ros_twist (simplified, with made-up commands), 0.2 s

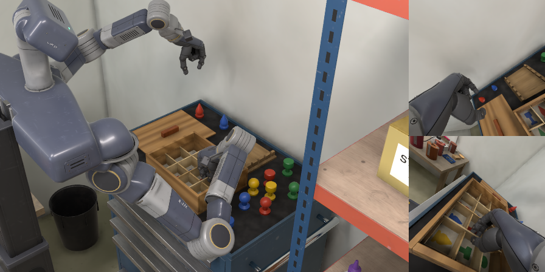R 456 -116 47, 1 4 -100, 2 100 4, 0, tips 15 39 124, 24 53 125, 6 53 125, -10 43 56, -22 41 51. L 579 106 297, 0 0 -100, -100 0 0, 24, tips 15 -20 124, 15 -74 125, 6 -43 74, -10 -40 66, -22 -39 60. Base. Camera -350 -1043 1090, 53 62 -58, 76 -65 0

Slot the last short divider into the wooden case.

right_twist: {linear: {x: 0.000, y: 0.000, z: -0.004}, angular: {x: 0.00, y: 0.00, z: 0.00}}
right_gripper: {position: 0.000}
right_thumb: {thumb_x: -0.003, thumb_y: -0.030, thumb_z: 0.010}
right_index: {index_x: 0.002, index_y: 0.017, index_z: 0.006}
right_middle: {middle_x: 0.002, middle_y: 0.020, middle_z: 0.009}
right_ring: {ring_x: 0.000, ring_y: 0.000, ring_z: 0.000}
right_little: {little_x: 0.000, little_y: 0.000, little_z: 0.000}
left_twist: {linear: {x: 0.000, y: 0.000, z: 0.000}, angular: {x: 0.00, y: 0.00, z: 0.00}}
left_gripper: {position: 0.024}
left_thumb: {thumb_x: 0.000, thumb_y: 0.000, thumb_z: 0.000}
left_index: {index_x: 0.000, index_y: 0.000, index_z: 0.000}
left_middle: {middle_x: 0.000, middle_y: 0.000, middle_z: 0.000}
left_ring: {ring_x: 0.000, ring_y: 0.000, ring_z: 0.000}
left_little: {little_x: 0.000, little_y: 0.000, little_z: 0.000}
cmd_vel: {linear: {x: 0.000, y: 0.000}, angular: {z: 0.00}}
